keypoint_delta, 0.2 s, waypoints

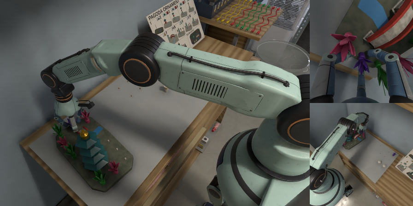R -339 706 504, -6 99 -9, -49 -11 -86, 38, tips 0 -27 147, 22 13 146, -24 14 146. Base. Camera 1516, 0 75 66, 100 0 0

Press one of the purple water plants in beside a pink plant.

R500471501501501503497500495t500500500i505501501m500500500 B500499500
